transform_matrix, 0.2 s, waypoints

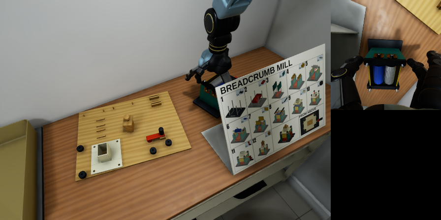R 684 -96 117, 2 -2 -100, 97 26 2, 123, tips 0 -75 176, 30 111 167, 0 71 178, -30 114 166. Base. Camera 220 311 653, 62 -25 -74, -45 -89 -8
matrix: -0.258 0.966 0.024 0.684 0.966 0.259 -0.022 -0.096 -0.027 0.018 -0.999 0.117; gripper: 0.123; thumb: 0.000 -0.075 0.176; index: 0.030 0.111 0.167; middle: 0.000 0.071 0.178; ring: -0.030 0.114 0.166
base: 0.000 0.000 0.000

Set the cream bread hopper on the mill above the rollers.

matrix: -0.258 0.966 0.024 0.684 0.966 0.259 -0.022 -0.096 -0.027 0.018 -0.999 0.121; gripper: 0.124; thumb: 0.000 -0.074 0.176; index: 0.030 0.123 0.158; middle: 0.000 0.072 0.178; ring: -0.030 0.121 0.160
